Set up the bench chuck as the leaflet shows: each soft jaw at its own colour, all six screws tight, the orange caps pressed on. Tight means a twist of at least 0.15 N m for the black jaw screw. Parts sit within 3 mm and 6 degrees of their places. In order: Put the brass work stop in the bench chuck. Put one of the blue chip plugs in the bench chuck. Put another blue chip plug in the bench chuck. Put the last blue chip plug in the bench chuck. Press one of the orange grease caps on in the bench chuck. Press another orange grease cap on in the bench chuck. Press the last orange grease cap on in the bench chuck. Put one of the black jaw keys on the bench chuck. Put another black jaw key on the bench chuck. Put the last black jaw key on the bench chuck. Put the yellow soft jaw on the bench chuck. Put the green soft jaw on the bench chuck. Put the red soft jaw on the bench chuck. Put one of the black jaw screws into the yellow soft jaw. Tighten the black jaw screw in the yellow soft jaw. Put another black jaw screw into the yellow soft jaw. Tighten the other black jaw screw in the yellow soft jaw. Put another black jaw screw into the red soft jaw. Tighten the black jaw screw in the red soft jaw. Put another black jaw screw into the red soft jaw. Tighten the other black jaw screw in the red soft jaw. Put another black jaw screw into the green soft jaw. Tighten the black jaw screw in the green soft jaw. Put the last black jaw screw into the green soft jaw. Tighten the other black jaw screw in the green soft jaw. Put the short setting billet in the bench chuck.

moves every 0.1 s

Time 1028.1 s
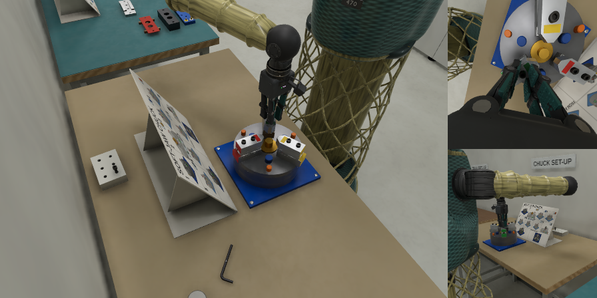C550 R535665427500600500424500435018e446594507

R500499500500450500500e500493499
R500499499500450500500
R500500500500450500500e500493499
R501500500500450500500
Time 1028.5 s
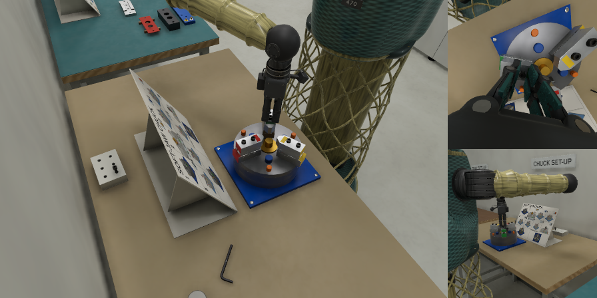C550 R535665427500600500491500400018e446591506

R501499500500450500500e500495499
R500499500500450501500
R500500500500450501500
R501500500500451500500e500494499
